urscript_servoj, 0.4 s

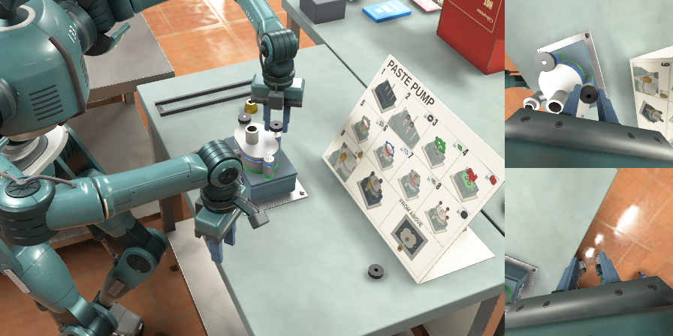R joints 97 28 -98 80 -83 86 -125, 537 -141 143, 0 0 -100, -7 -100 0, 37. L joints 106 44 -110 93 -79 81 149, 498 234 143, -1 0 -100, 97 24 -1, 30. Torso joints 364. Base. Camera 879 -829 1044, -28 68 -68, 92 38 0
servoj([1.6897, 0.4965, -1.7162, 1.3906, -1.4565, 1.5029, -2.1894]) # right
rq_move(169) # right
servoj([1.8475, 0.7743, -1.9231, 1.6213, -1.3757, 1.4118, 2.6078]) # left
rq_move(187) # left
set_torso([0.364])
set_base([0.000, 0.000, 0.0000])

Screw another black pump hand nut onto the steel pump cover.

servoj([1.8398, 0.7742, -1.9258, 1.6222, -1.3816, 1.4036, 2.6089]) # left
rq_move(254) # left
set_base([0.000, 0.000, 0.0001])
